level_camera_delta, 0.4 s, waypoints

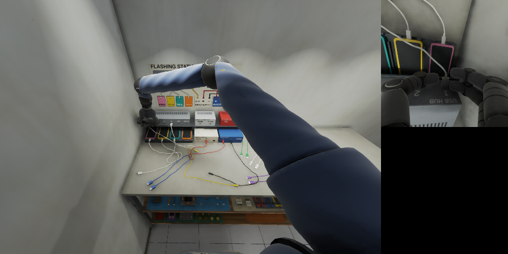R -320 629 761, -16 97 16, -99 -14 -9, 22, tips 0 -23 158, 15 21 160, -15 21 160. Base. Camera 760, 0 65 76, 100 0 0

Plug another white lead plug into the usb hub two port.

R503469463500500500501t500500500i500500500m500499499
